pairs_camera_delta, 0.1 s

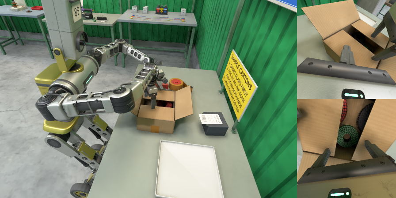R 6 9 985, -2 78 63, 34 60 -73, 108. L 80 -68 1059, 39 87 -29, -89 27 -37, 0. Base. Camera 753, 2 -77 -63

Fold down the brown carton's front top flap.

R: position x=+0 y=+1 z=+1 rotation rx=+0.3 ry=+0.0 rz=+0.1 grip=+1 | L: position x=+31 y=-38 z=+19 | base forward=+0 left=+0 turn_left=+0.0
